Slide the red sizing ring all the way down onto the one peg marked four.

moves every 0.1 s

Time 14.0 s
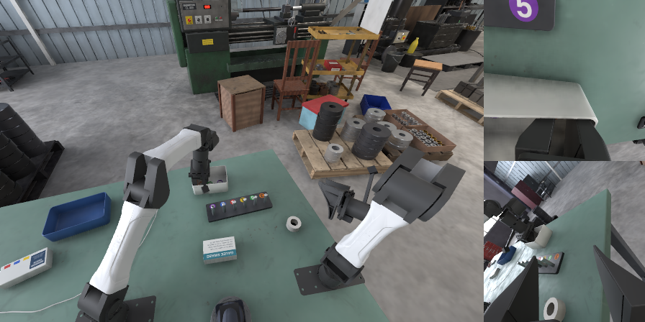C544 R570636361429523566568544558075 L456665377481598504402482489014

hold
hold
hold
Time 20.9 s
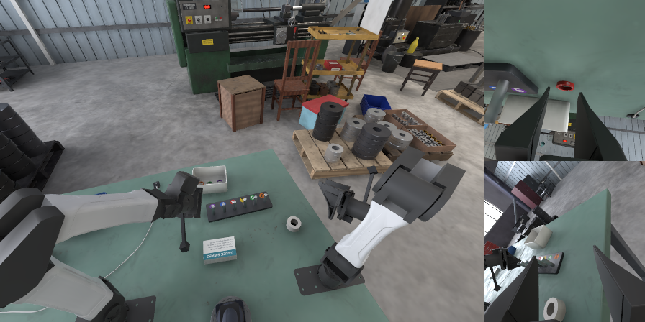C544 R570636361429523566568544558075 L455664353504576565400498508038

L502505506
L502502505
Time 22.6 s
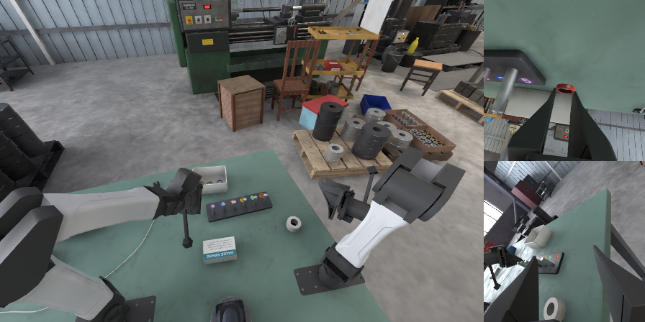C544 R570636361429523566568544558075 L459658355506573568400500509023

L530457496498490501500
L536467495496488502500
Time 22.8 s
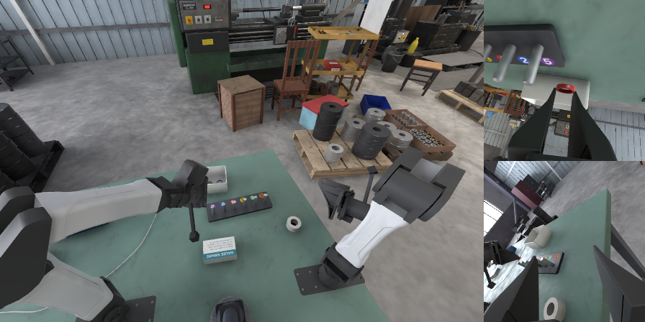C544 R570636361429523566568544558075 L466650357507571570400502508023

L540480493495485503500
L543493494495484504500
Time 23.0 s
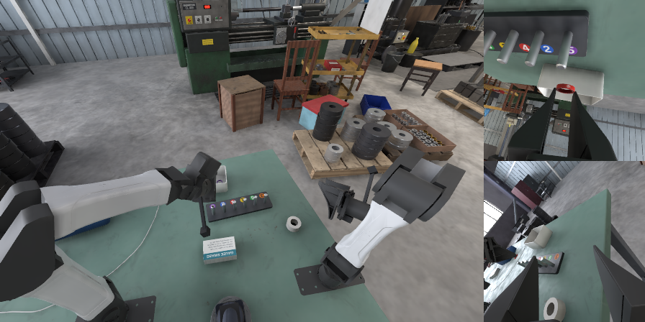C544 R570636361429523566568544558075 L474645357505572569400503504023

L542501495496483504500
L537504496497483504500
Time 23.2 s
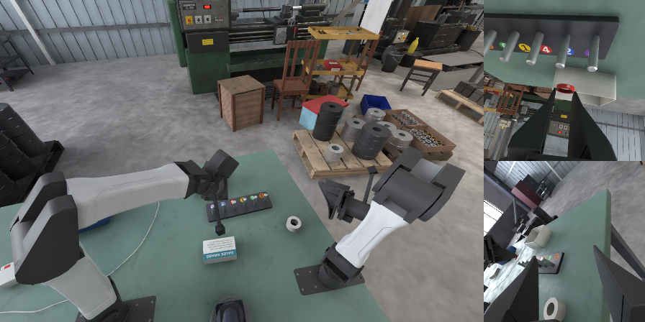C544 R570636361429523566568544558075 L483644357501573568400503499023

L531505497498484503500
L522508498498486503500
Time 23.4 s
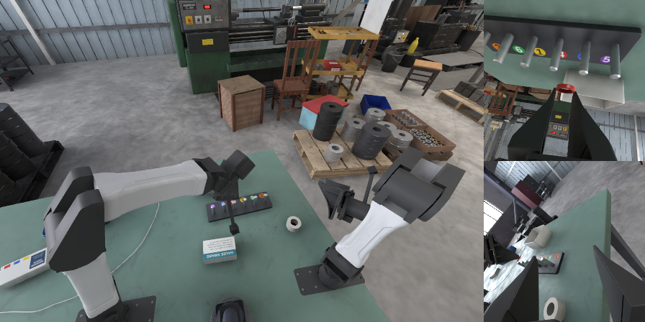C544 R570636361429523566568544558075 L490644357497574567400502493023

L513510498
L504511499
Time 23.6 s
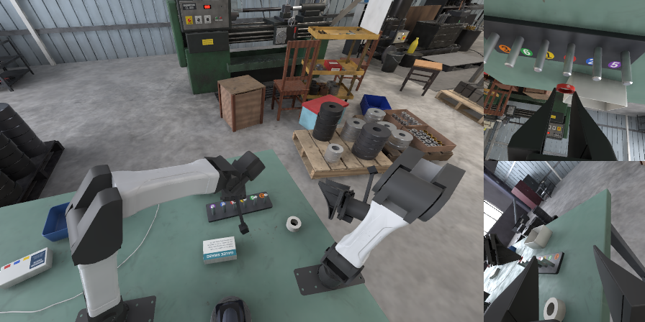C544 R570636361429523566568544558075 L494645357493574567401502488023

L499509499
L497506500
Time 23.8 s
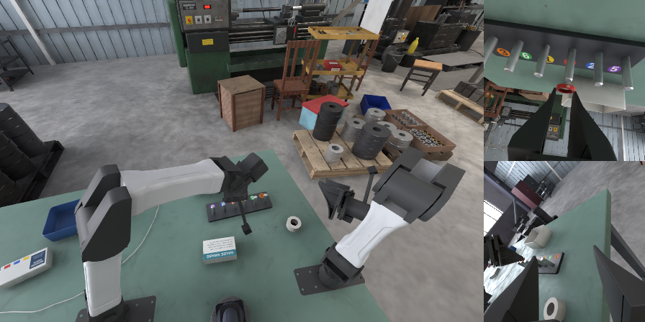C544 R570636361429523566568544558075 L494647357491575566401501486023

hold
hold
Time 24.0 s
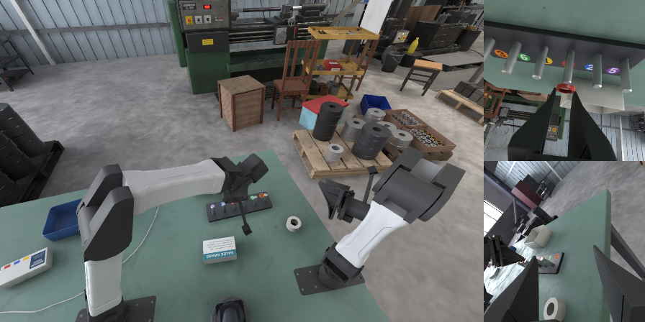C544 R570636361429523566568544558075 L494647356490575565401500485023

hold
L498502501
L498503501
L498507501501498500500
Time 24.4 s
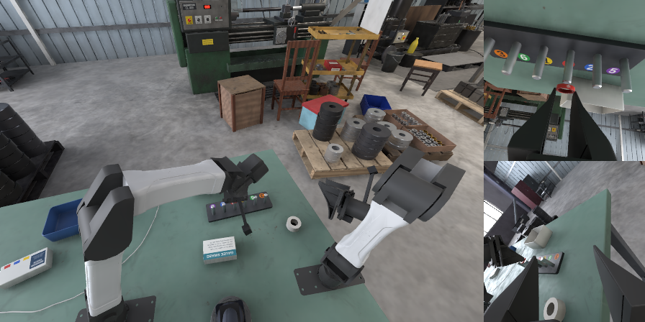C544 R570636361429523566568544558075 L494647357490575565401500485023

L498511501
L499516501
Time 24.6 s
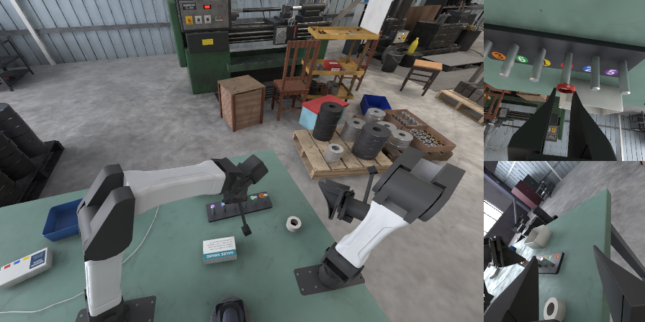C544 R570636361429523566568544558075 L493649356489575565401499485023

L502520503
L502524503
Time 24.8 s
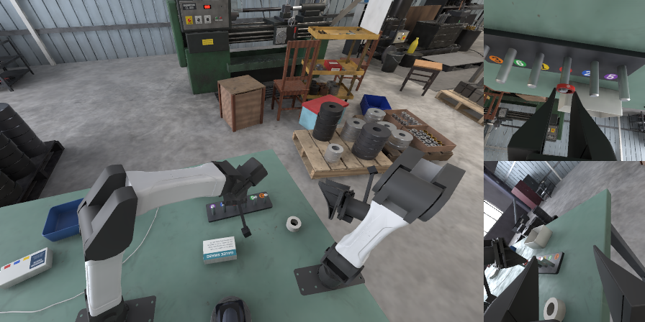C544 R570636361429523566568544558075 L493651356489575565401500484023

L501527503
L501525504
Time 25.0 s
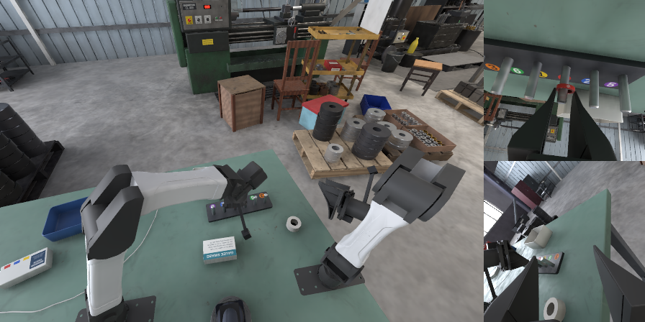C544 R570636361429523566568544558075 L493655356489575565401500484023

L501521504
L501515503
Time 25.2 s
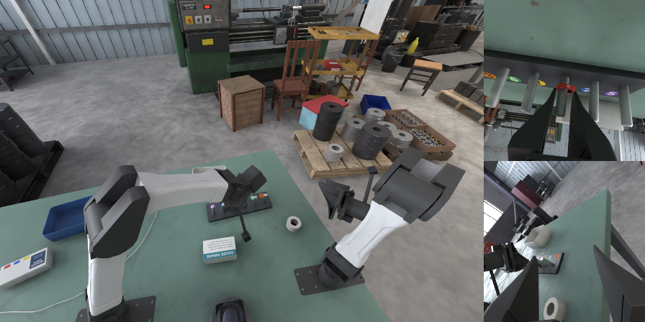C544 R570636361429523566568544558075 L493659356489575565401500484023

L502510503
L502506503
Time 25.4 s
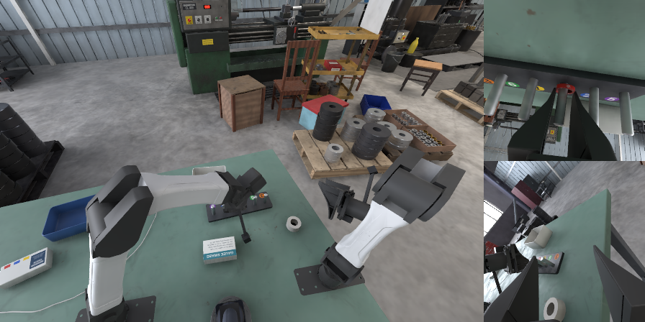C544 R570636361429523566568544558075 L493661356489575565401500484023

hold
hold
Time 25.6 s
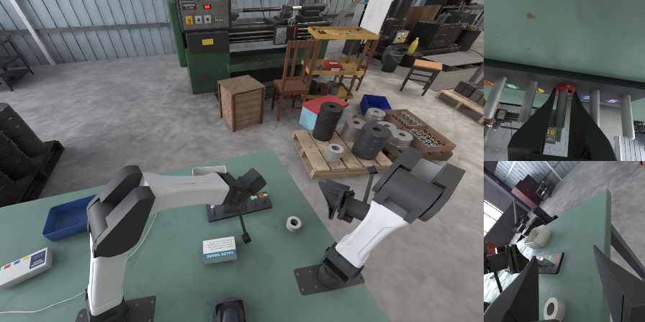C544 R570636361429523566568544558075 L494661356489575565401500484023

hold
L500501502501500500506
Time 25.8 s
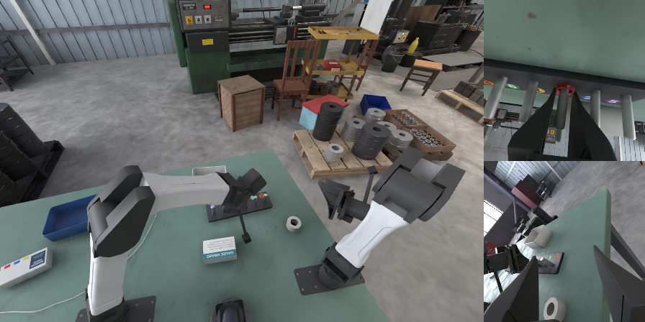C544 R570636361429523566568544558075 L494661356489575565401500484023

hold
hold
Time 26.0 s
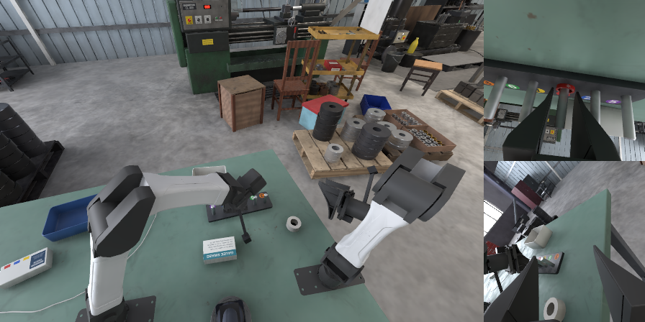C544 R570636361429523566568544558075 L494662356489575565401500484029

L501498500
L502495497
L502488491500500500500
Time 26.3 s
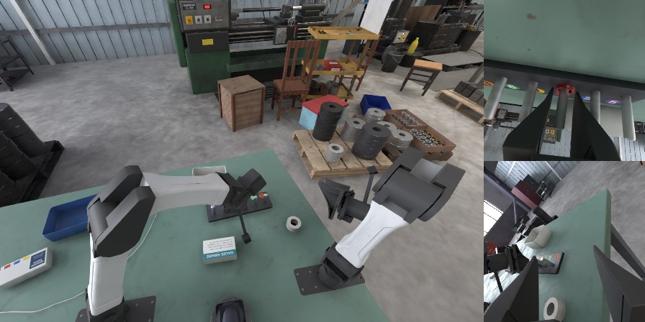C544 R570636361429523566568544558075 L494661356490575565401500484029

L502480485
L502468478
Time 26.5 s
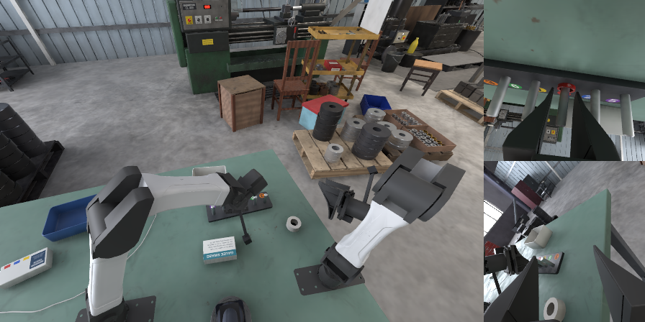C544 R570636361429523566568544558075 L495659355491575565401501485029

L501459471
L500451466499498501500
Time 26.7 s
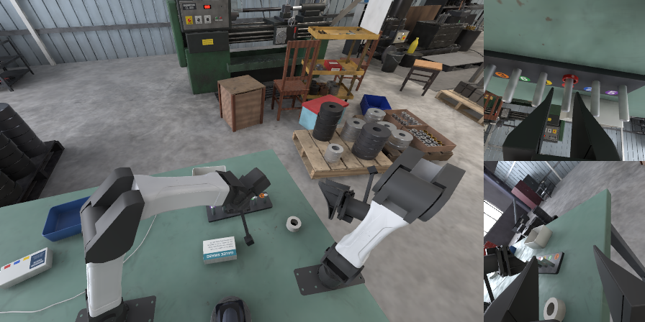C544 R570636361429523566568544558075 L497654351493575566401503486029

L498447462
L495452465
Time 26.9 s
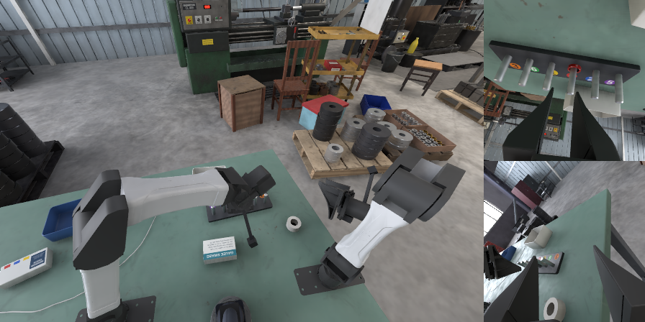C544 R570636361429523566568544558075 L499646347494575566401505487029

L490463470
L487479479498497505500
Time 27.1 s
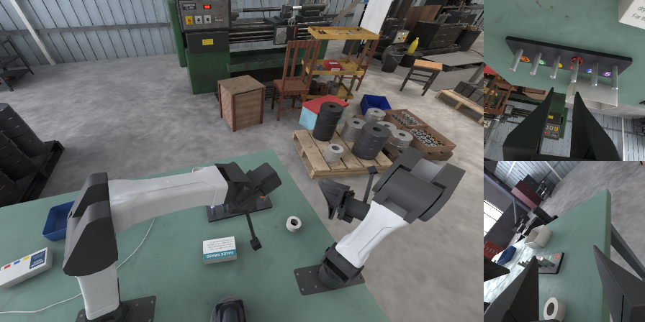C544 R570636361429523566568544558075 L500639342495575566401505486029

hold
hold
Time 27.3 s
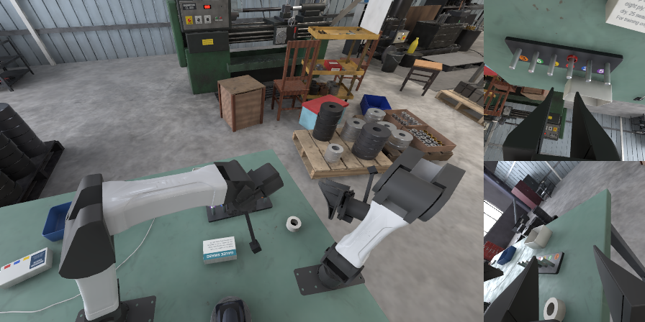C544 R570636361429523566568544558075 L499637340493576565401503486029

hold
hold
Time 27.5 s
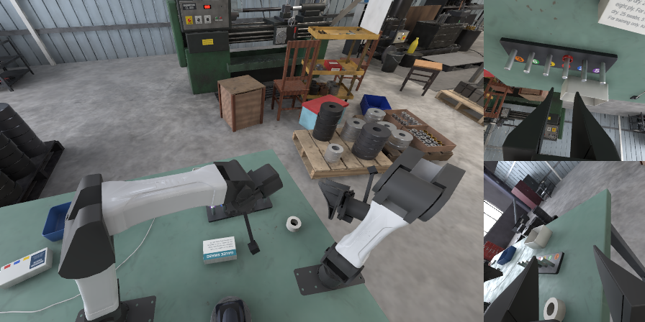C544 R570636361429523566568544558075 L497637339491576564401501485029

hold
hold
